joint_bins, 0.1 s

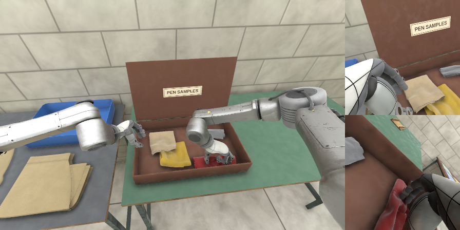R joints 68 45 -93 92 -108 101 -21, 482 -262 855, -16 -2 -99, -12 -99 4, 71, tips 11 7 134, 25 95 135, 6 94 135, -11 44 72. L joints 54 57 -59 121 -138 60 -91, 540 74 994, 0 -44 -90, -100 0 0, 35, tips 14 -25 134, 25 -76 135, 7 -76 135, -11 -44 72. Torso joints 806. Base. Camera 135 -10 1511, 72 -9 -69, -12 -99 0

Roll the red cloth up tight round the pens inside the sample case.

128 128 128 127 128 128 127 174 128 128 128 128 128 128 128 128 128 128 128 128 128 128 128 128 128 128 128 86 128 128 128 128 128 128 128 128 128 128 128 128 128 128 128 128
